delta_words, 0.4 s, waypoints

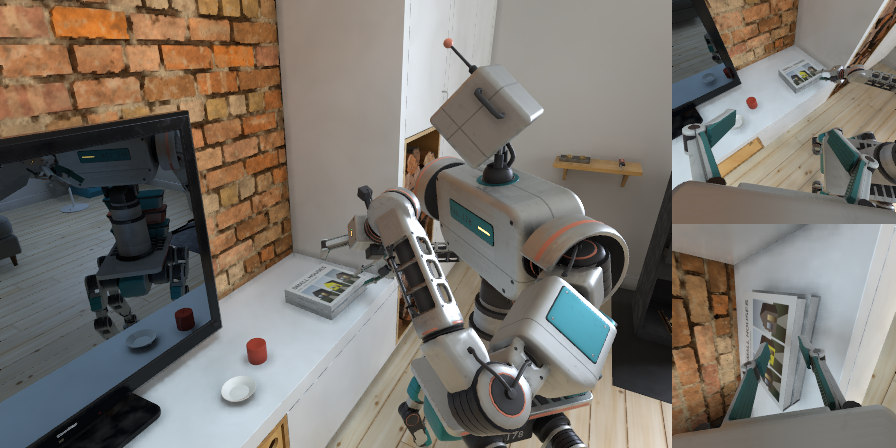R 94 887 1522, -64 64 42, 67 73 -9, 51. L 35 447 882, -25 67 70, 97 14 21, 144. Camera 994, -1 39 92, 100 2 0

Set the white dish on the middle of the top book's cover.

R left 63 up 31 near 108 tipaway 11 ccw 16 tipright 3 open 3 L right 0
